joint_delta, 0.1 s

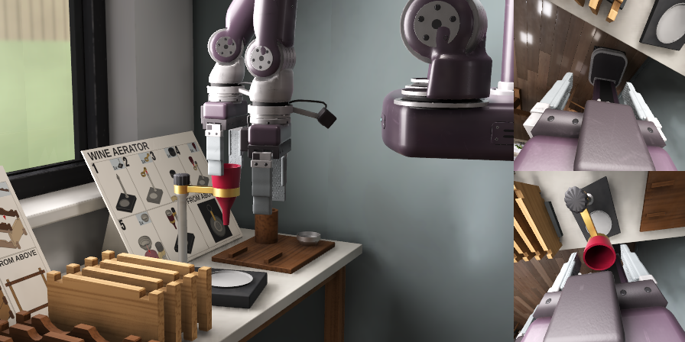R joints -17 29 33 85 -1 32 28, 451 -68 257, 0 -1 -100, -18 -98 1, 76. L joints -11 19 34 121 0 6 11, 319 141 240, 0 0 -100, 0 -100 0, 94. Torso joints 868. Base. Camera 70 1258 481, 23 -96 -17, -97 -24 0

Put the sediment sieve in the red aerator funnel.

R514463491522500526486500 B500500500
